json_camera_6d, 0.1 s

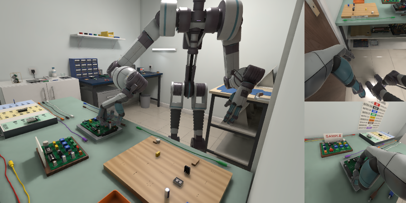R -201 119 727, -5 100 -4, -100 -5 0, 0, tips 24 44 133, 27 72 135, 8 55 78. L 442 63 901, -24 70 67, 34 -59 74, 119, tips 21 14 152, 30 -130 154, 6 -130 154. Base. Camera 376, 2 -95 -31
{"right": {"position": [-0.201, 0.119, 0.727], "rotation": [0.007, -0.042, -0.999, -0.999, -0.047, -0.005], "gripper": 0.000, "thumb": [0.024, 0.044, 0.133], "index": [0.027, 0.072, 0.135], "middle": [0.008, 0.055, 0.078]}, "left": {"position": [0.442, 0.063, 0.901], "rotation": [-0.910, -0.405, 0.094, 0.337, -0.587, 0.736], "gripper": 0.119, "thumb": [0.021, 0.014, 0.152], "index": [0.030, -0.130, 0.154], "middle": [0.006, -0.130, 0.154]}, "base": [0.000, 0.000, 0.000]}

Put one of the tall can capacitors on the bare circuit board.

{"right": {"position": [-0.205, 0.121, 0.729], "rotation": [0.006, -0.039, -0.999, -0.999, -0.046, -0.005], "gripper": 0.000, "thumb": [0.025, 0.054, 0.129], "index": [0.029, 0.063, 0.130], "middle": [0.008, 0.055, 0.078]}, "left": {"position": [0.441, 0.063, 0.901], "rotation": [-0.910, -0.404, 0.094, 0.337, -0.587, 0.736], "gripper": 0.119, "thumb": [0.021, 0.013, 0.152], "index": [0.030, -0.130, 0.154], "middle": [0.006, -0.130, 0.154]}, "base": [0.000, 0.000, 0.000]}
